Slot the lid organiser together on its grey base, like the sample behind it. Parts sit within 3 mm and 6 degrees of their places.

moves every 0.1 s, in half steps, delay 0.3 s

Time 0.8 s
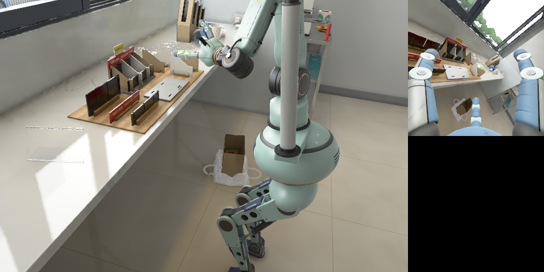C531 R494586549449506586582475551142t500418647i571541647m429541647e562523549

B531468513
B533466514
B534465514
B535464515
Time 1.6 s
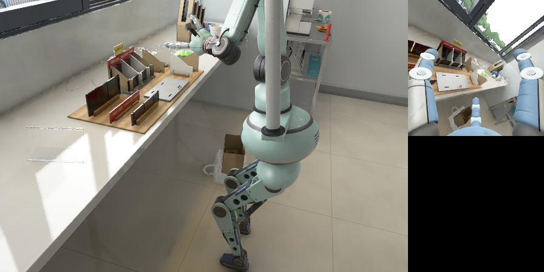C531 R482586579443506582578475557142t500418647i571541647m429541647e550523585

B527472511
B523476510
B518481508
B513486506
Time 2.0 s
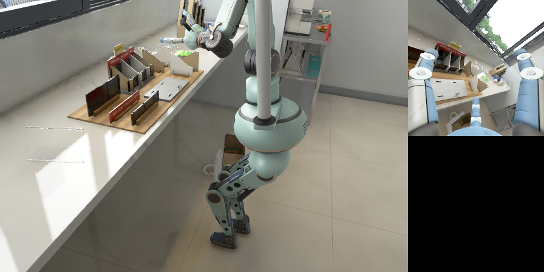C531 R475586594439506579576475560142t500418647i571541647m429541647e543523602

B509491504
hold
hold
hold
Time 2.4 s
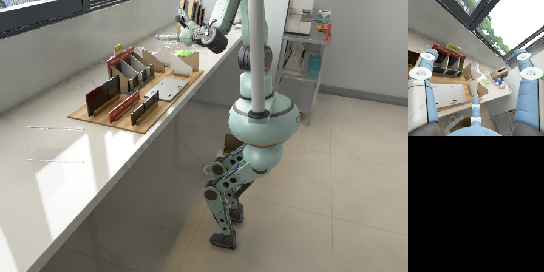C531 R471586602438506578574475562142t500418647i571541647m429541647e539523610

hold
hold
R487508491494506498500t500504500i496498500m504498500
R476516475485514497500t500512500i490494500m510494500
